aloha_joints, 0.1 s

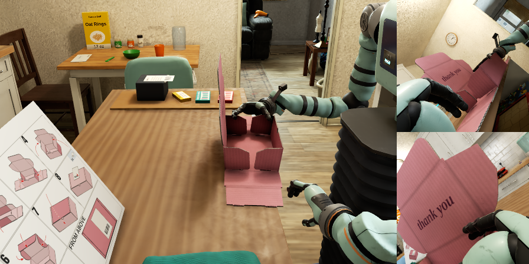R joints 2 12 -6 105 108 -47 18, 436 -89 936, 6 100 -1, 99 -5 12, 81, tips 13 -11 102, 18 89 104, 4 90 105. L joints -3 41 8 98 142 -85 -58, 373 291 885, 25 -61 -76, -28 70 -66, 49, tips 12 -9 104, 17 -70 105, 3 -71 105. Torso joints 272. Base. Camera 565 925 1363, 3 -90 -42, -100 -2 -2
[-0.050, 0.714, 0.142, 1.706, 2.480, -1.476, -1.017, 0.61, 0.012, -0.009, 0.104, 0.017, -0.070, 0.105, 0.003, -0.071, 0.105, 0.032, 0.216, -0.103, 1.838, 1.884, -0.828, 0.319, 1.00, 0.013, -0.011, 0.102, 0.018, 0.089, 0.104, 0.004, 0.090, 0.105, 0.272, 0.000, 0.000, 0.000]

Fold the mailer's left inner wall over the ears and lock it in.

[-0.007, 0.612, 0.139, 1.489, 2.564, -1.568, -1.175, 0.62, 0.013, -0.008, 0.104, 0.017, -0.070, 0.105, 0.003, -0.071, 0.105, 0.035, 0.218, -0.104, 1.819, 1.894, -0.832, 0.333, 1.00, 0.011, -0.010, 0.102, 0.018, 0.089, 0.104, -0.005, 0.090, 0.105, 0.271, 0.000, 0.000, 0.000]
